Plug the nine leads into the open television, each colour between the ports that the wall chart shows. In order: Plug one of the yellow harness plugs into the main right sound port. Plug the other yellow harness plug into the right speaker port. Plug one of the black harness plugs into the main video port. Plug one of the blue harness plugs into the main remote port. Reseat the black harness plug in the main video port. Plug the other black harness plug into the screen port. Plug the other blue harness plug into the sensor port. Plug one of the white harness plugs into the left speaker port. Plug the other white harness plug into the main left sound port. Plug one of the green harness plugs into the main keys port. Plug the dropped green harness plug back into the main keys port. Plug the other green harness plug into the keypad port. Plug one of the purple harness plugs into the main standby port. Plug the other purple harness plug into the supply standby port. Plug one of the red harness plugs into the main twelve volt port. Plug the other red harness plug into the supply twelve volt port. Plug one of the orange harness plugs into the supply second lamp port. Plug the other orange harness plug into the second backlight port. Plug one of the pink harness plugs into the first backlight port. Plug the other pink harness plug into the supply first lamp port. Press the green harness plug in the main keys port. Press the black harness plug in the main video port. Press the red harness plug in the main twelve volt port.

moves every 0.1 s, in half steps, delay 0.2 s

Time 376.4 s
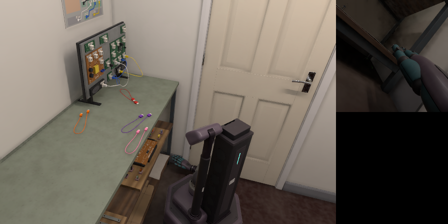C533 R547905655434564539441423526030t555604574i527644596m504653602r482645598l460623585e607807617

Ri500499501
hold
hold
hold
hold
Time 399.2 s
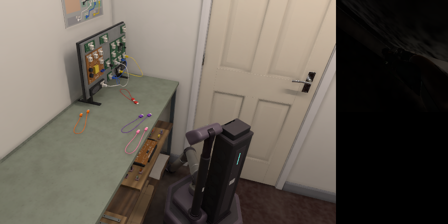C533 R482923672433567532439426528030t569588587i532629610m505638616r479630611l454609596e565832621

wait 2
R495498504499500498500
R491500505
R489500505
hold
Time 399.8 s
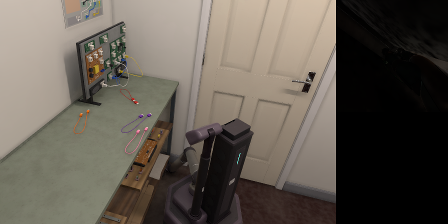C533 R482923672434568531438427529030t569588587i532629610m505638616r479630611l454609596e565832621

R495494504500500500500
hold
hold
hold
R492494507
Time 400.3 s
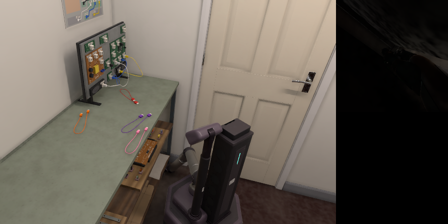C533 R481924673434569531438427529030t569588587i532629610m505638616r479630611l454609596e564832620

R486494508501500498500
R484494509
hold
hold
hold
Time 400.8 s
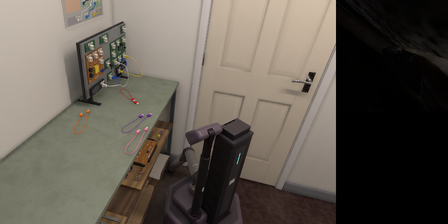C533 R481925673435570531437428530030t569588587i532629610m505638616r479630611l454609596e563833620

hold
R497486503504500505500
R500484500504500507500
R500486500504500507500
hold
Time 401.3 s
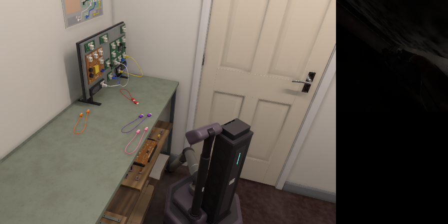C533 R480924673434569531438427529030t569588587i532629610m505638616r479630611l454609596e563833620

hold
R500496500501500502500
hold
hold
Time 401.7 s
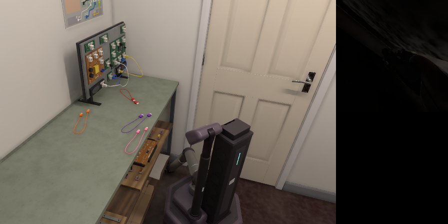C533 R480923673433567532439426528030t569588587i532629610m505638616r479630611l454609596e563833620

Ri499492504m500488507r501489507l502492505
hold
Ri499491505m500488507r501489506l502492505
Ri499495503m500497502r501496502
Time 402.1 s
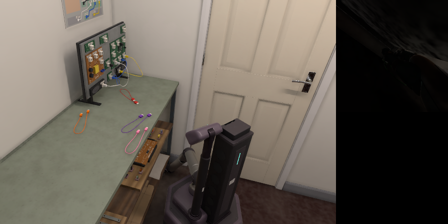C533 R480923673433567532439426528023t569588587i531623614m505629621r480623616l456604600e564833620

Rt499500500i500498502m500498501r500499500l500500499
Rt499501500i500498501m500498501r500498501l500500499
Rt498501499r500498501l501500500
Rt497502499l501498501
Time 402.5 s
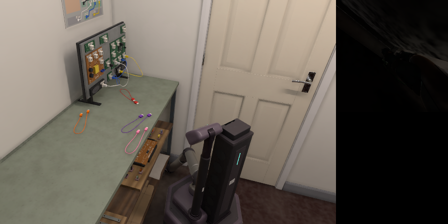C533 R480923673433567532439426528018t568588587i531619616m505625624r480618618l456601601e564833620

Rt499501500i499499500m500499500r500498501
Rt496502499i499498501m500499500l500498501
Rt497502499m500499500l500498501
Rt499500500i500498501m500498501r501499500
Rt498501499i500498501m500497501
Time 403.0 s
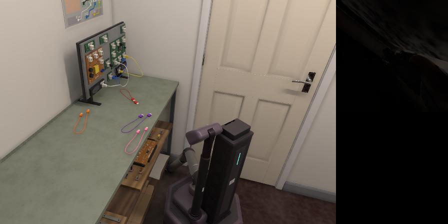C533 R480923673433567532439426528012t564591585i530615618m505622625r481615619l457598603e564833620

Rr500498501l500499501
Rt505497501i500498501m500499500r500498501l500498501
Rt506496502
Ri499490503m500487504r501489503l502492502
Ri499490503r501489503l502492502
Ri498490502m500487503r501489503l503491502
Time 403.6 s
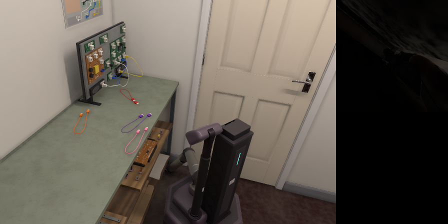C533 R480923673433567532439426528013t568588586i530613619m505620625r481613620l458596604e564833620

Ri498489502m500488502r502488502l503491502
Ri498489501m500488501r502488501l503490501
Ri499488501m500487501r502489501l502490501
Ri499489500m500488500r501488500l502491500
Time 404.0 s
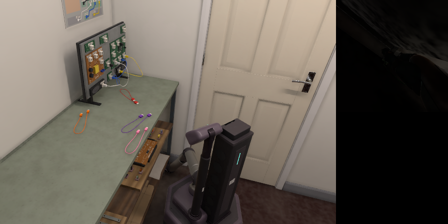C533 R480923673433567532439426528000t569588587i527599622m505602630r483597624l461584607e564833620

Ri499488500m500487499r501488500l502490500
Ri498488499m500488499r501488499l503491499
Ri498488499m500488498r501488498l503491499
Ri498489498m500488498r501489498l503491498
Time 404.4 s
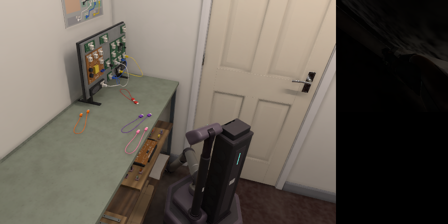C533 R480923673433567532439426528000t569588587i526584622m505586630r485582624l464572607e564833620

Ri499489498m500488497r501489497l503491498
Ri499490497m500499500r500499500l503492497
Ri500499500l501492497
Rm500498500r501499500l499500500
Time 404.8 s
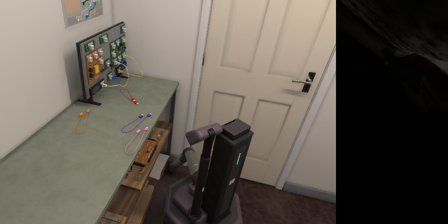C533 R480923673433567532440425528000t569588587i524572621m505578628r486572622l468561605e564833620

Ri500498500m500497500r501497500l500499500
Rt499501500l500499500
R502500499
R510500497
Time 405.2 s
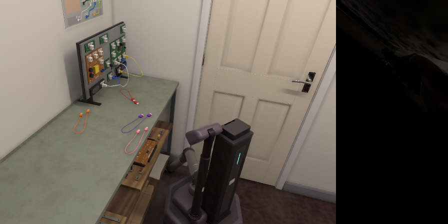C533 R480923673433567532440425528000t569588587i524572621m505579629r486572623l469557603e564833620

R519500492500500500500
R528500488
R535500485
R539500482
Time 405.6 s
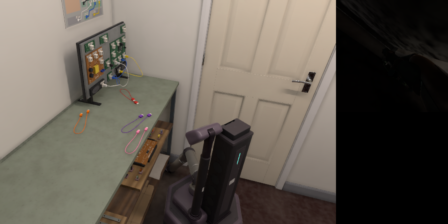C533 R482922672433566532440425528000t568589587i524571621m505578629r486571623l469555603e565832621

R540500482
R542500479e535488504
R546500480499500498500
R553500476
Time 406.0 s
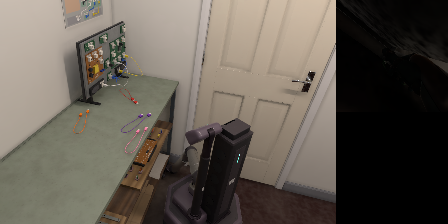C533 R488922670433567532440425528000t568589587i524571621m505578629r486571623l469555603e569830621

R557500475499500496500
R544500481
R526500488
hold
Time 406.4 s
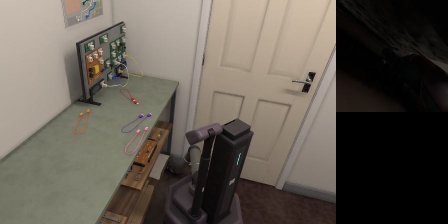C533 R496922666434567532439426528000t568589587i524571621m505578629r486571623l469555603e575828622

hold
hold
hold
R524500489
R546500478
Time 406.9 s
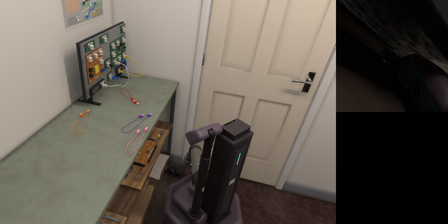C533 R497922665434568532439426528000t568589587i524571621m505578629r486571623l469555603e576827622

R566500470
R572500468
R574500468
R574500468e547486496
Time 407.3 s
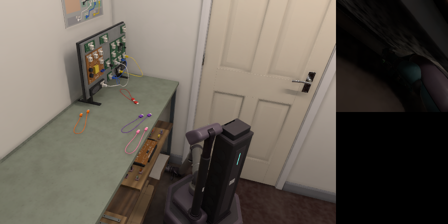C533 R506922661434568532438426528000t568589587i524571621m505578629r486571623l469555603e581825622

R573500466e551492495
R573500466
R573500466
R572500468
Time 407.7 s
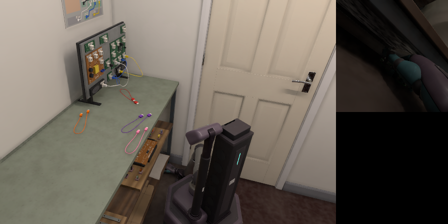C533 R517922656434568532439426528000t568589587i524570621m505578629r486571623l469555603e588823622

R568500469498500499500
R562500471
R551500476
R540500482
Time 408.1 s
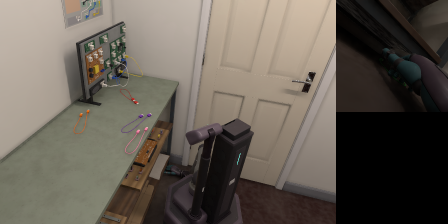C533 R528922651434568532438427529000t568589587i524570621m505578629r486571623l469555603e594822621

R526500488
hold
hold
hold
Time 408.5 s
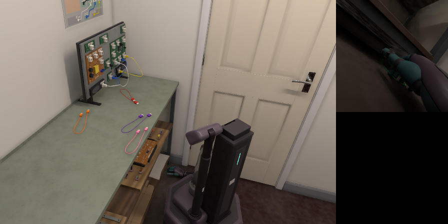C533 R533922649434568532438427529000t568589587i524570621m505578629r486571623l469555603e597821620

hold
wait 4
B498503500
B492511500
B482524500
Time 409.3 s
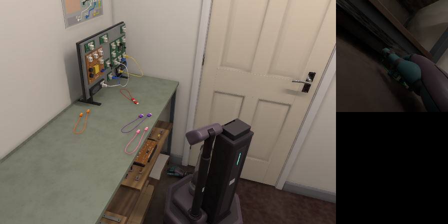C533 R533922648434568532438427529000t568589587i524570621m505578629r486571623l469555603e597821620

B473537500
B468544500
B467546500
B470542501
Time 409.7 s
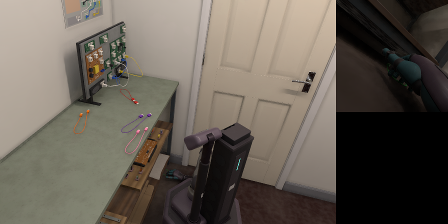C533 R529922633434568532438427529000t568589587i524570621m505577629r486571623l469555603e593821604

B475534501
B484521500
hold
hold
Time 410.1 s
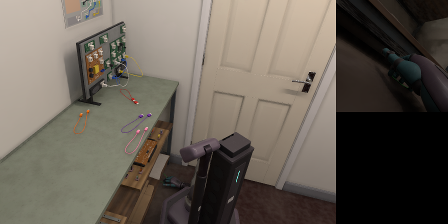C533 R524922615434568532438427529000t568589587i524570621m505577629r486570623l469555603e588821587

hold
hold
hold
R519498494
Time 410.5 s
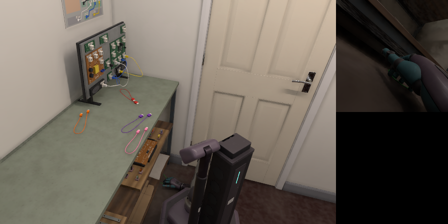C533 R524922615434568532438427529000t568589587i524570621m505577629r487570622l469555603e588821587

R539498490499498498500
R560496484496496495500
R570496483495494491500
R577494479494494487500
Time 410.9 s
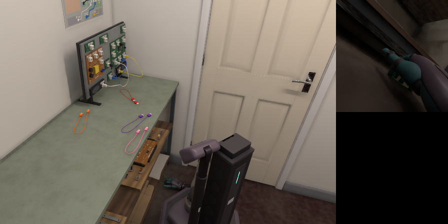C533 R529922614435569531437428529000t568589587i524570621m505577629r487571623l469555603e590820586

R584494479494494485500
R589494478494494485500
R591494477493494483500
R595494476493494483500
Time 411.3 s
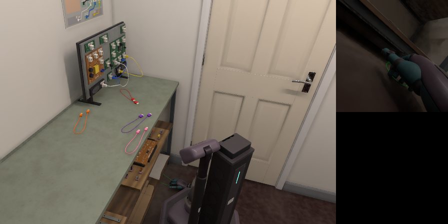C533 R542921610439575526431433529000t568589587i524570621m505577629r487570623l469555603e593814585

R597492475493494483500
R599494475493492483500
R601494476495492483500e528472488
R599494477494492481500
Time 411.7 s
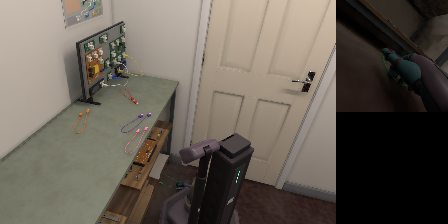C533 R557921606445581521425441529000t568589587i524570621m505578629r487570622l469555603e597809584

R597494475494494481500
R593494476493494483500
R589494478493494483500
R585496479494494485500
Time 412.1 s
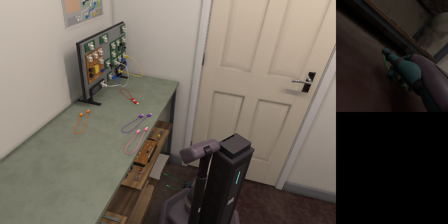C533 R573920601452586517418450527000t568589587i524570621m505579629r487570622l469555603e600805582

R580496480495494485500
R571496481496494487500
R562496486497496489500
R543498489497498490500
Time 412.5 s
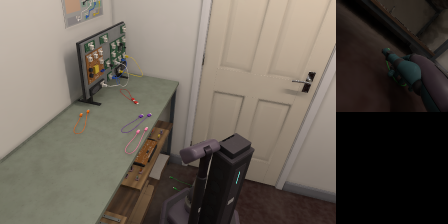C533 R587919598459590513414457526000t568589587i524570621m505580629r487570622l469555603e603803581

hold
hold
hold
hold
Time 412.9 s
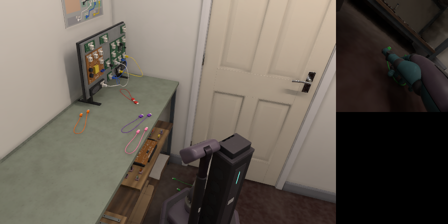C533 R592919597462592511412460526000t568589587i524570621m505581629r487570622l469555603e603803581

hold
R490498503
R481492506i501507501m500502501r499507501l498507502
R471468515i503524502m500522500r496529501l494522504
R467440522t501499500i506545497m500541497r495541498l490538501
R468406533i506543493m500539494r495543492l491535498
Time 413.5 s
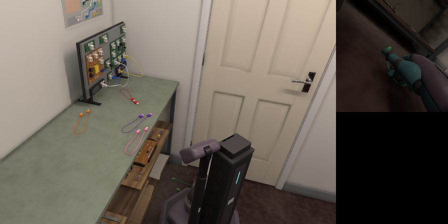C533 R591919597462592511412461526000t568589587i525573621m505580630r486573623l468559604e602801581

R471392536m500526492l494522495
R478414530i501512494m500516493r498514494l496514494
hold
Ri500502499
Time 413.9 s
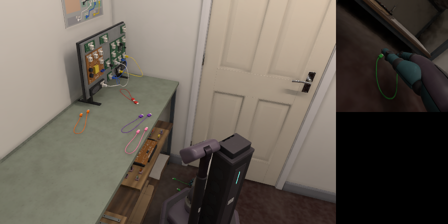C533 R586905602463592511412461526019t569588587i531619616m505624624r481620617l458597603e595787580

hold
Rl500501500
hold
Rt501497502i499499501m500499501
Rt506479514i495496504m499480506r501491504l501498501
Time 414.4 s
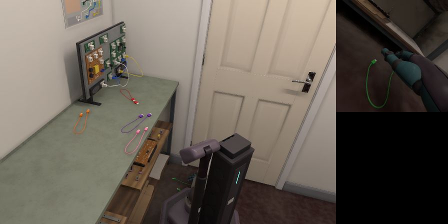C533 R585901603463592511412461526024t569588587i531622614m505631621r480623616l456604600e594786580

Rt495446532i489490507m499437499r505456505l506480506
Rt464418536i489486508m500418469r509423480l516448496
Rt443422523i490487506m502438452r509430451l521439470
R500498500t452449507i494492503m502473456r505461450l515457457
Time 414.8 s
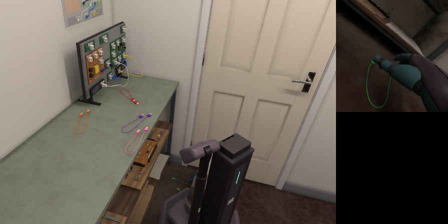C533 R585901603463592511412461526036t566541616i521614620m504571620r485579620l463582606e595786580

Rt474474497l509484466
Rt491490497m500499492r500499491
Rm500499497r500500495l501500494
Rr500501496
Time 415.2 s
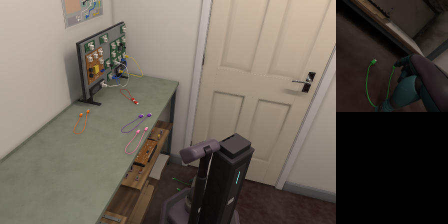C533 R585901603463592511412461526071t517489623i515606624m506544576r490540570l478538564e595786580

hold
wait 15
R498496501502498499500t500502501i500497501
R491482498506492500500t499518502i499482502
R480466497513486500500t500517502
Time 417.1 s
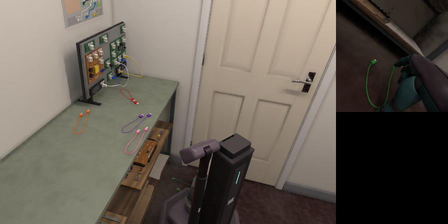C533 R585901603463592511412461526071t516488623i515606624m506543575r490540566l478539560e594786580

R474448495519476501500t500513500i500486500e486456488
R467438495525468499500t500508499i500490499
R465438494529464500500t499510500i500489500
R465442494531462499500t500514500i500487500
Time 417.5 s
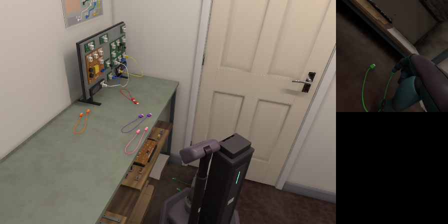C533 R582894603461591515409459512044t515505624i515586625m506543575r490540566l478539560e592780579

R464452492533462499500t500512500i500488500
R465460494533462499500t500509500i500489500
R463472494531462499500t500509500i500495500
R465480494531462499500t500507500i500496500
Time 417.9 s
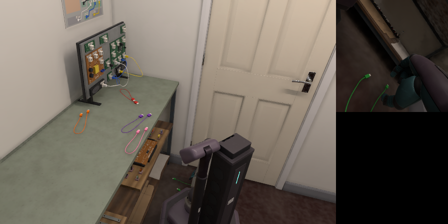C533 R576886602458588523409461486023t515519624i515571625m506543574r490540566l478539560e588773577

R465490494531460499500t501503499i501495499m500500499r500500499l500500499
R465498494531460499500t500502500i500498500m500501500
R465508494531460499500t500503499i500497499m500500499
R465518496532462501500t500501500i500501500m500500501l501500500
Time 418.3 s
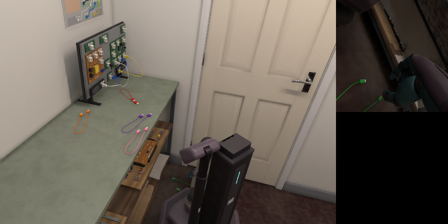C533 R570884602453584528415466460014t515525624i515566625m506543574r490540566l478539559e585771576

R463528496534462500500t500503499i500497499m500500499
R463538496533462499500t500498501i500503501m500500501r500500501
R463548494533462499500t500503500i500498500m500500499r500500499
R465558494531462499500t500504500i500497500m500500497r500500497l500500498
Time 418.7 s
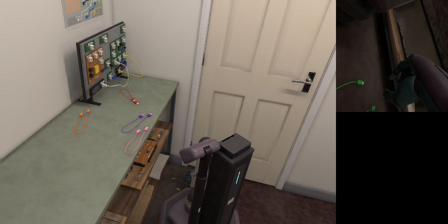C533 R564887601447578532426476437012t515528624i515566625m506543574r490540566l479539559e583773578

R463568494531462499500t500499500i499500500m500500501r500500501l500500501
R463578496531462499500t500498500m500500501r500500501l500500501
R463578496527468498500e490556524
R466572498520476498500i500501500
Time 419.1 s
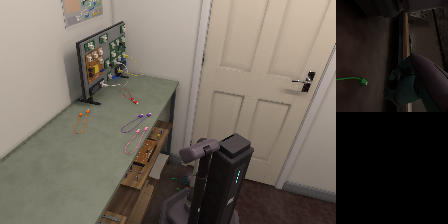C533 R558898600440573534441489420012t515528624i515566625m507543574r490540566l479539559e580780582

R477548499512486498500
hold
R496508499
hold
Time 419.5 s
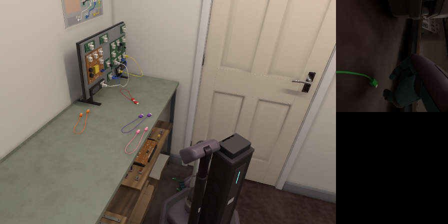C533 R553907600437570533450497413013t515527624i515567625m507543574r490540566l479539560e579787585

hold
hold
R504526499506502513500
R506552498511504522500
R506564498511504522500
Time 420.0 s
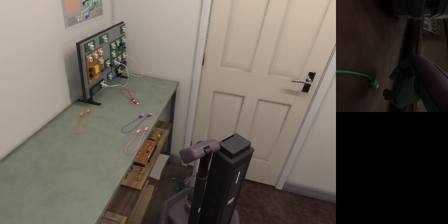C533 R553907600437570533451497413013t515527624i515567625m507543574r490540566l479539560e579788585

R502552499
R500530500
hold
hold
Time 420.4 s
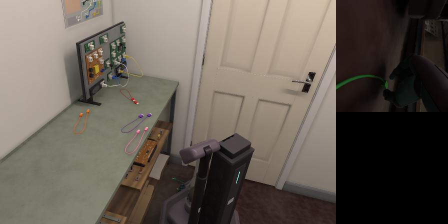C533 R553916600431562538450496414013t515527624i515567625m507543574r490540566l479539560e585799586

R500502500t500504500i500496500
hold
R500502500
Rt501505500i500496500
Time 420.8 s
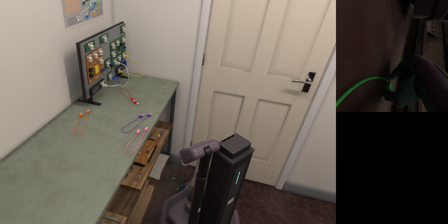C533 R553917600431561538449496414012t514528624i515566625m507543574r490540566l479539560e586800586

Ri501496500
Rt502505500
Rt502505500i501495500
Rt502505500i501494500
